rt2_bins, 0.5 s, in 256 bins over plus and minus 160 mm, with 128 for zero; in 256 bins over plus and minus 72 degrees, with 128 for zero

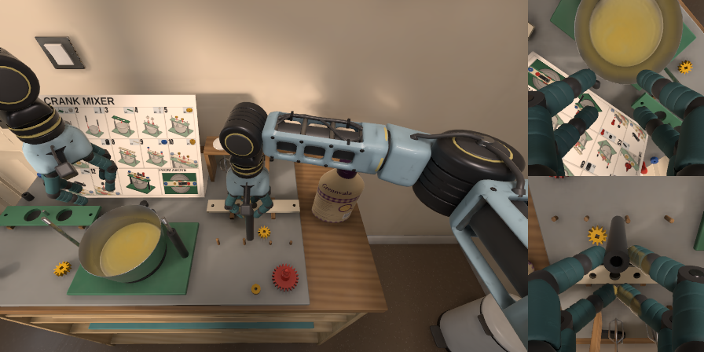R 439 35 1024, 1 1 -100, -1 100 1, 15, tips 18 -15 131, 19 16 131, -19 8 128, -19 -6 128. L 420 331 1122, 0 -1 -100, -64 77 -1, 33, tips 19 25 131, 19 -24 132, -19 -24 131, -19 24 131. Base. Head 0 50. Camera 131 4 1500, 64 0 -77, 0 -100 0

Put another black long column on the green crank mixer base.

0 122 43 151 128 128 128 254 128 133 125 128 119 123 128 120 124 128 136 124 128 128 128 128 128 128 181 128 128 128 128 128 128 128 128 128 128 128 128 128 128 128 128 128
